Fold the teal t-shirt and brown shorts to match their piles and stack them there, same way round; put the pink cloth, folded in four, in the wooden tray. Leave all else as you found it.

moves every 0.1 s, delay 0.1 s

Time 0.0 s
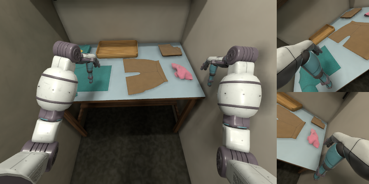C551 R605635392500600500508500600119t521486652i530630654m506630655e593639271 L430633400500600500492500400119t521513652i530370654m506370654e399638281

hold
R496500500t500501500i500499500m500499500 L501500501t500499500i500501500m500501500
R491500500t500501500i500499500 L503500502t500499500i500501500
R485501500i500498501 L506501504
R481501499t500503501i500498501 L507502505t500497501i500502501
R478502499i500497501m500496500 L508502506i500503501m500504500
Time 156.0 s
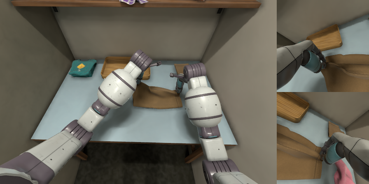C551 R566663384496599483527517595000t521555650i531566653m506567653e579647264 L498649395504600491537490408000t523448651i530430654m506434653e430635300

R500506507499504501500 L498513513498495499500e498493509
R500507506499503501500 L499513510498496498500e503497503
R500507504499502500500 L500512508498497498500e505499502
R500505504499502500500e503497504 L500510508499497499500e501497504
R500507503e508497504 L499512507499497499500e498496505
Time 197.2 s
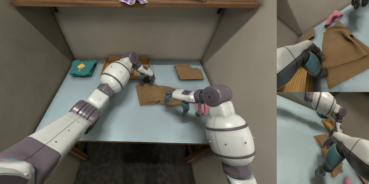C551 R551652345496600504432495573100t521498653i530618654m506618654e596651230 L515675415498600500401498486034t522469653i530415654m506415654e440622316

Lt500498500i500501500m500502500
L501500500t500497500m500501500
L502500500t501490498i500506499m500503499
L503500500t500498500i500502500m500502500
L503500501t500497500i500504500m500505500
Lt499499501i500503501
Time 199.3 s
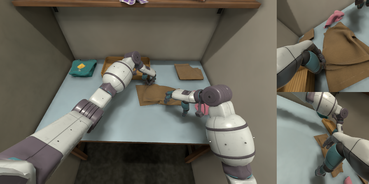C551 R551652345496600504432495573100t521498653i530618654m506618654e596651230 L519675415498600500401498486000t521446650i530432653m506432652e443622317

Lm500503499
Lt502487495i500512495
Lt503487495i500513495m500504499
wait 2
L500498500t502486495
L500496500
L500494500m500504499
L500493500500499500500t503486494i499513495
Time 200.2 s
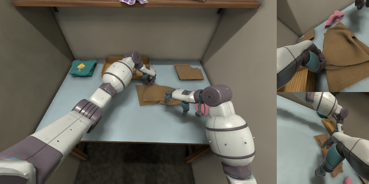C551 R551652345496600504432495573100t521498653i530618654m506618654e596651230 L519674415498600500401498486000t521445650i530432654m506433652e443621317

L500492499
L500491499500499500500t503485494i500514495m500504498
L499491499500499500500i500514495
L499491499500498500500
L498492498500498500500
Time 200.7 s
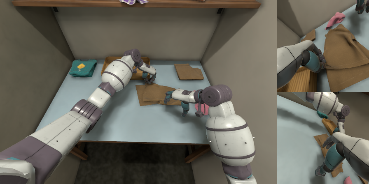C551 R551652345496600504432495573100t521498653i530618654m506618654e596651230 L519669415498600500401498484000t521446651i530433654m506433653e441622316

L497493498500498500500m501505499
L496493498500498500500m501505498
L495494498500498500500
L496495498500498500500t503484494i499514495
L497497499
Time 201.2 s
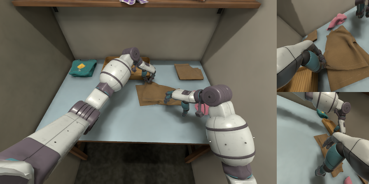C551 R551652345496600504432495573100t521498653i530618654m506618654e596651230 L517665414498600500402499480000t521446651i530433654m506434653e438623315

L499498500i499514494
Lt503483493m500505498
hold
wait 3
L501500500
hold
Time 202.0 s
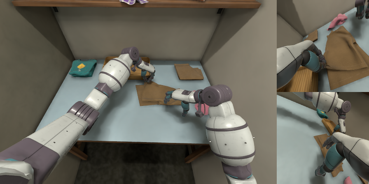C551 R551652345496600504432495573100t521498653i530618654m506618654e596651230 L516665414499600500402499480000t521446651i530434654m506434653e438623315

hold
hold
L498500499500499500500
L496500498
L494500498500498500500
L493500499500498500500
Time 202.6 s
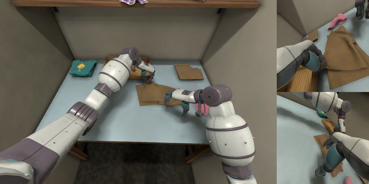C551 R551652345496600504432495573100t521498653i530618654m506618654e596651230 L515665413498600500402499479000t521446651i530434654m506434653e437624314

L492501499500498500500
L492501498500497500500
L491502498500497500500
L491502498499497500500
L491502498500497500500
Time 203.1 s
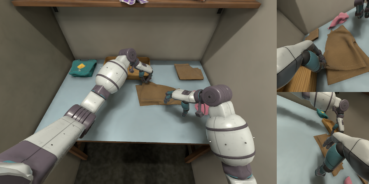C551 R551652345496600504432495573100t521498653i530618654m506618654e596651230 L512665412499600500403499474000t521446651i530434654m506434653e434625312

L492502498500497500500
L492504498500497501500
L492505498500497501500
L493506498500497500500
L493507499
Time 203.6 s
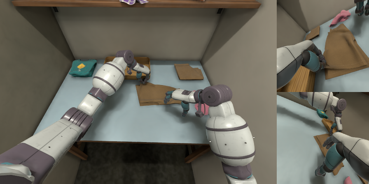C551 R551652345496600504432495573100t521498653i530618654m506618654e596651230 L507667411498600500405498468000t521446651i530434654m506434653e430628309

L494506499500498500500
L495505499500498500500
L496505499500498500500
L497504499500498500500
hold
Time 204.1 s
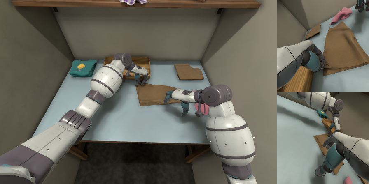C551 R551652345496600504432495573100t521498653i530618654m506618654e596651230 L504670411498600500406498465000t521446651i530434654m506434653e429629307

L499500500
hold
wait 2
L500502500
L499503499
L499504497500499500500
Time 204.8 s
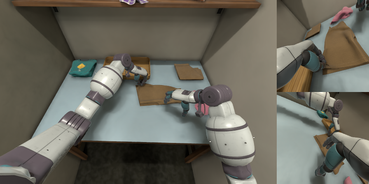C551 R551652345496600504432495573100t521498653i530618654m506618654e596651230 L504671411498600499407498464000t521446651i530434654m506434653e428630306

L499504497500498500500
L498505497500498500500
L498505497
L498505498500499500500
L499504498
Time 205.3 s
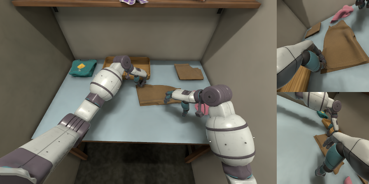C551 R551652345496600504432495573100t521498653i530618654m506618654e596651230 L503673409498600499407498462000t521446651i530434654m506434653e427632304

L498502499t502490496i499509496m500502499
L498500499t501500500i499502499m500499500
L497499499t501510502i500494500m500493501
L497499499t501509502i500497500m500496501
L497499499t501512502i500493501m500494501
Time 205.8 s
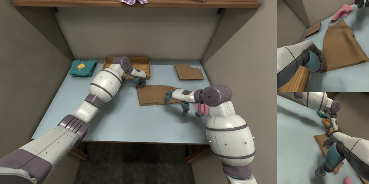C551 R551652345496600504432495573100t521498653i530618654m506618654e596651230 L502674408498600499408498462000t521450652i530431654m506430654e426632303

L498498499t500505501i500497501m500498501
L498499499t500505500i500495500m500495500
L498499499t500501500i500499500m500499500
L498499499t500503500i500496500m500496500
L498499499t500501500i500499500m500499500
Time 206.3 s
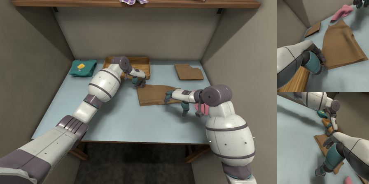C551 R551652345496600504432495573100t521498653i530618654m506618654e596651230 L500673408498600499408498462013t521459653i530426655m506425655e425632303

L498499499t500504500i500495500m500496500
L498499499t500501500i500499500m500499500
L498499499t500504500i500496500m500496500
L498499499t500506500i500494500m500494500
L498500499t500510500i500491500m500491500
